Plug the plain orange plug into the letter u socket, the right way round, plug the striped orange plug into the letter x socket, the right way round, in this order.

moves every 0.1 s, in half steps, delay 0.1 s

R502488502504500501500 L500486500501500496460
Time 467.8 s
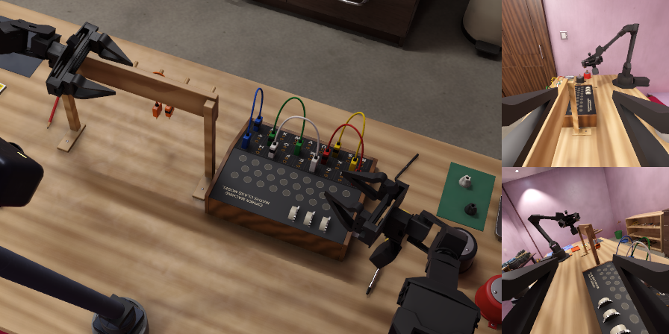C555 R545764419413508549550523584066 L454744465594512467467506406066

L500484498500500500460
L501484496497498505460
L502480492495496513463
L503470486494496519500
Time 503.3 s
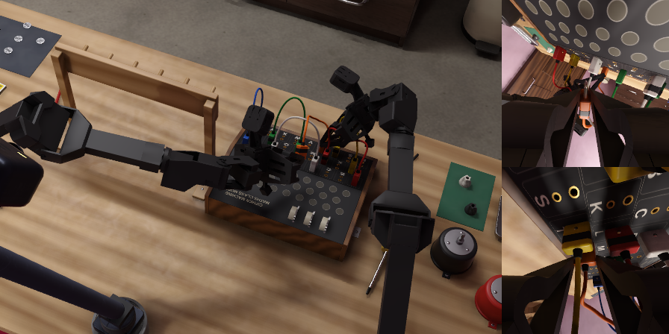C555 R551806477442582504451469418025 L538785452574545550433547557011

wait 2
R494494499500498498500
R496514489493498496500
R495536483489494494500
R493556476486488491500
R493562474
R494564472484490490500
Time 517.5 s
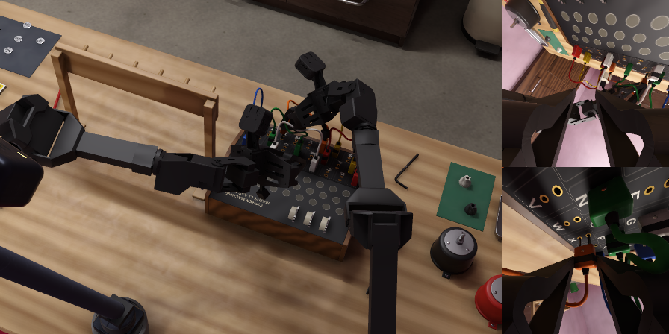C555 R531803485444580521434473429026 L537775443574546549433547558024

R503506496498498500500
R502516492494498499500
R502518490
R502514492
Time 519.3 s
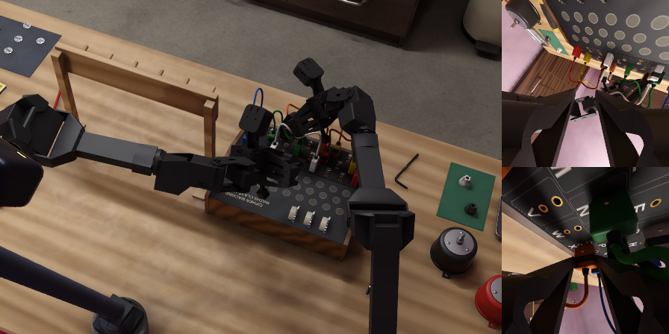C555 R530806484445580524435476428026 L537775443574546549433547558024

R489578457475492493500
R487580456
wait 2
R486576458475488491500
R486574460476486489500
R486576460476484489500
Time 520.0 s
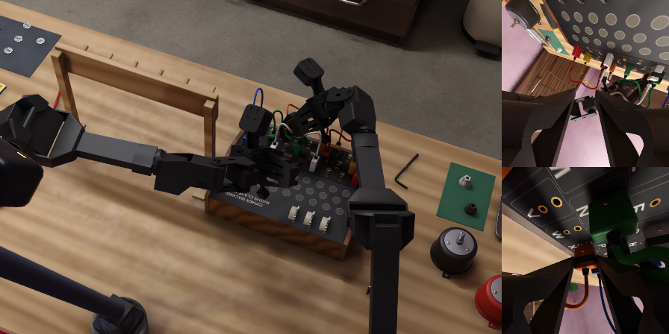C555 R531806484445580522435476428026 L537775443574546549433547558024

R484576458476482487500
R485572456476488487500
R483570454479492485500
R487578452478492489500
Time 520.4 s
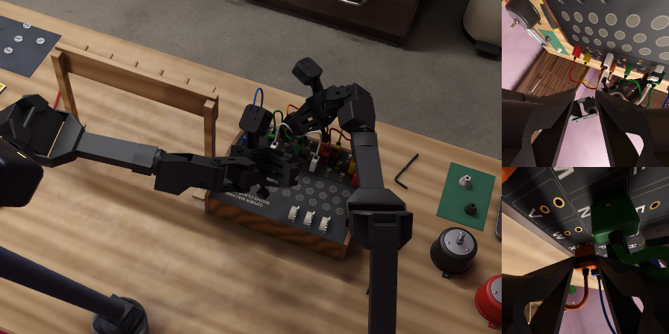C555 R531806484446582521436476427026 L537775443574546549433547558024

R490586451477490491500
R487578452479490494500
R485570454479492494500
R489574455
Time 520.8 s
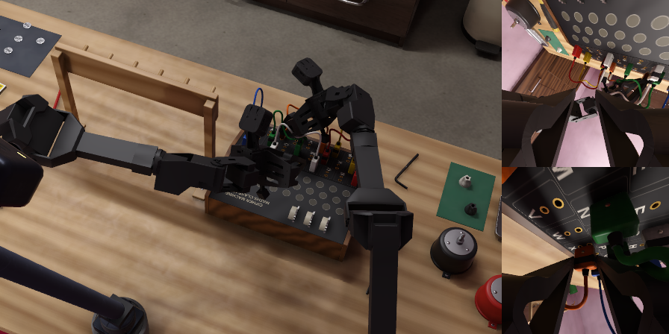C555 R531806484446581522435476427026 L537775443574546549433547558024

R493582454
hold
hold
R487570463477490491500
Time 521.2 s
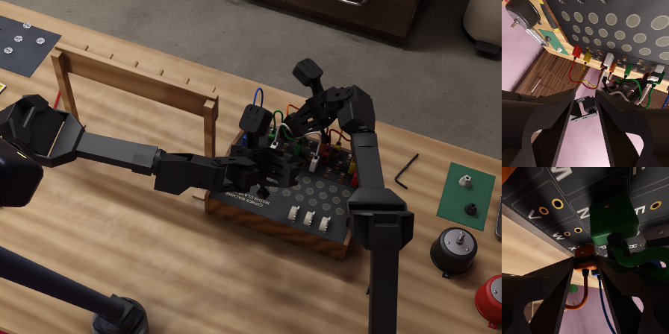C555 R531806484446581522435476428026 L537775443574546549433547558024

R484560468479490492500
R487558473477488491500
R491558474477488491500
R489554475478490489500
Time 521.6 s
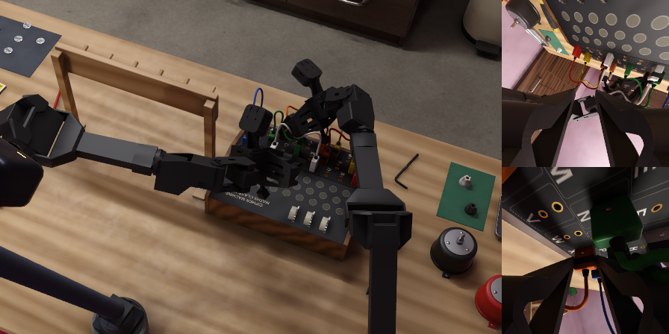C555 R531807484446582518436474428026 L537775443574546549433547558024

R485554474
R487548473484496490500
R491544474487498493500
R488550471487492493500
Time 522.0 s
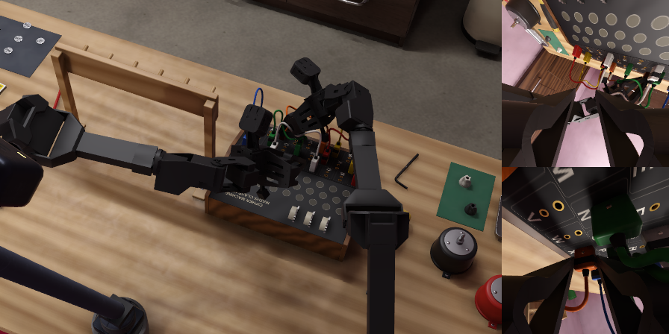C555 R531807484447583517436473428026 L537775443574546549433547558024

R482556470488488491500
R486552470489488494500
R490546471491492494500
R492544472
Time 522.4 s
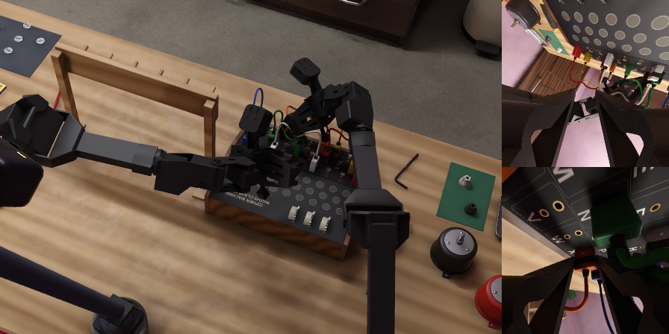C555 R531807484447583517436474427026 L537775443574546549433547558024

R492544472489496496500
hold
hold
R493500492498496498500
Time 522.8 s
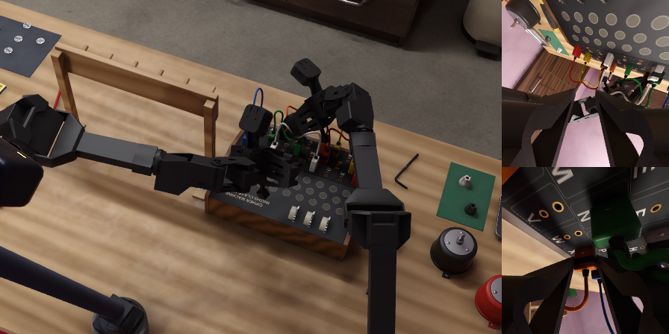C555 R531807484447583519436475428026 L537775443574546549433547558024

R494462509508498502500
R495448513512500502500
R497442516513500505500
R496440518
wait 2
R496440518513502505510
R496440518513502505509
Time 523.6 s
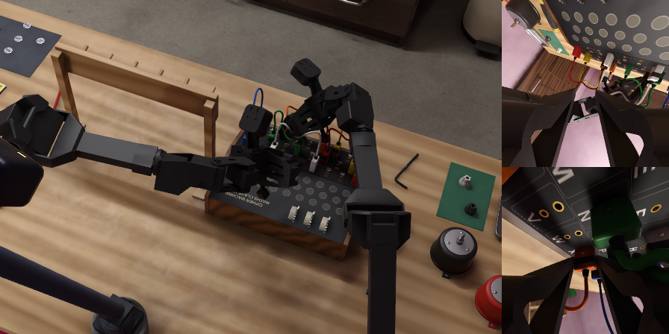C555 R530807484446582519436475427029 L537775443574546549433547558024

hold
hold
R501446513
R505434513
R513420517514502501500
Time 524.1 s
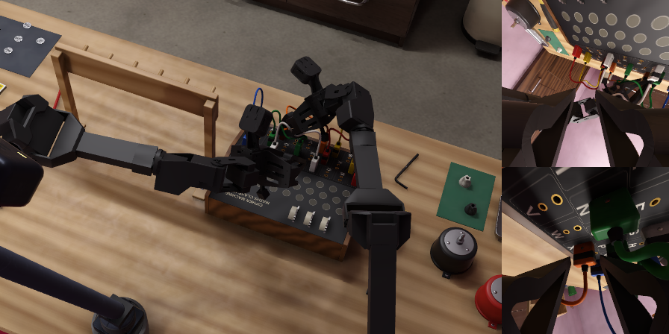C555 R530806484446582519436475427035 L537775443574546549433547558024

R524398523518506502500
R533380529522510503500
R536354542532516505500
R537330549542520505500
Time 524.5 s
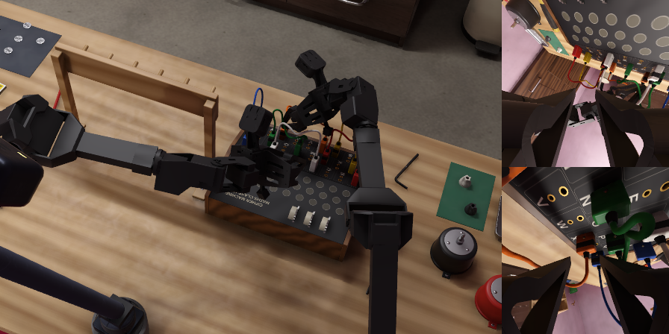C555 R533799487446581524434477429035 L537775443574546549433547558024

R533318538544520505500
R525318516540518506500
R521336480527512506500
R518354455
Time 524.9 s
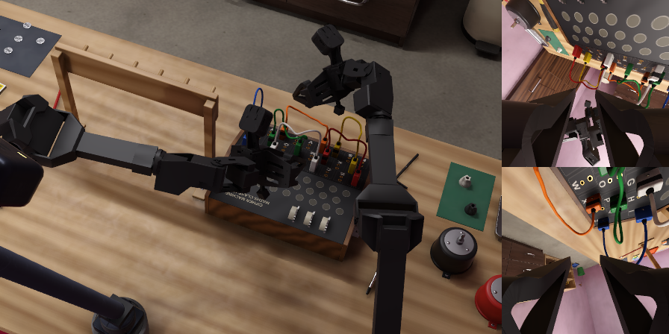C555 R537779490448574542428487432035 L537775443574546549433547558024

R516372444512502501500
R516388444
R515402450
R513416458
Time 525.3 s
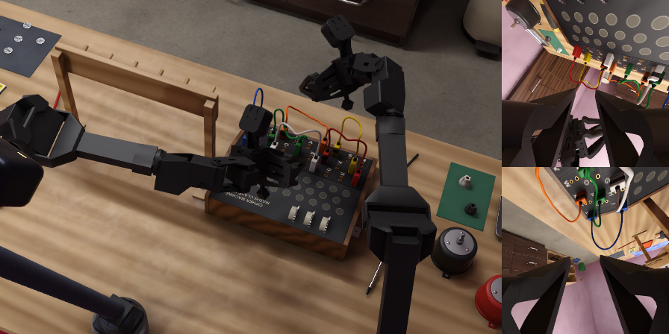C555 R539767482448573543427488432035 L537775443574546549433547558024

R512430472508500500500
hold
hold
R506454493
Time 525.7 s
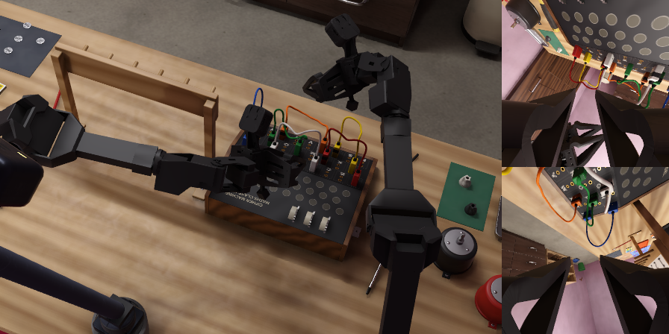C555 R540764480448574543427488432035 L537775443574546549433547558024

R504454493508502500500
hold
hold
hold
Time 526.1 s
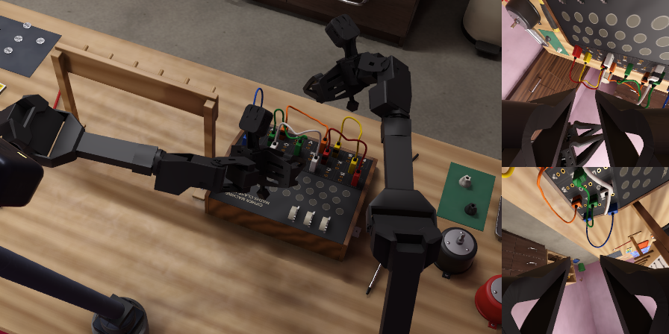C555 R540764479448574543427488432035 L537775443574546549433547558024

hold
hold
hold
hold
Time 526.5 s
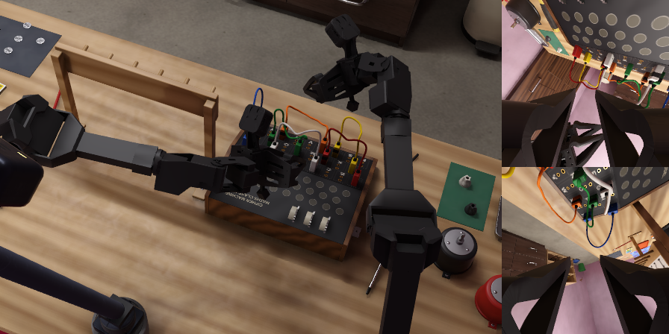C555 R540764479448574543427488432035 L537775443574546549433547558024

done
